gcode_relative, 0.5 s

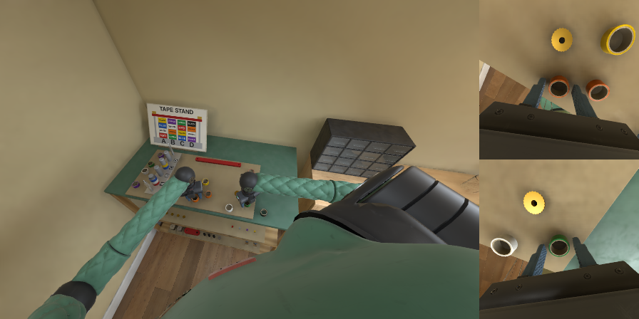R 434 -266 851, 0 0 -100, 0 -100 0, 52. L 602 -31 852, 0 0 -100, -29 -96 0, 52. Base. Camera 128 -42 1659, 56 -32 -76, -50 -87 0

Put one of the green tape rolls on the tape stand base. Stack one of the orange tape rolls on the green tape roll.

T1 G91 G1 X0.3 Y-0.1 Z-2.2 A0.1 B0.2 C0.0 S29.1
T2 G91 G1 X-0.4 Y0.2 Z-2.9 A0.1 B0.2 C0.0 S28.8
